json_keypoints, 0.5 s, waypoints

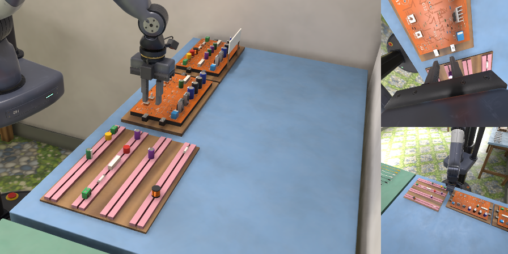R 457 200 88, 0 0 -100, 98 20 0, 29. Base. Camera 1107 -740 696, -41 75 -52, 85 52 6
{"arm": {"points": [456.9, 200.2, 207.6, 433.2, 195.6, 87.6, 480.8, 205.3, 87.7]}, "base": [0.0, 0.0, 0.000]}

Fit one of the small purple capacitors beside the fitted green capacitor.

{"arm": {"points": [472.8, 115.7, 192.5, 449.2, 110.5, 72.5, 496.8, 120.2, 72.5]}}
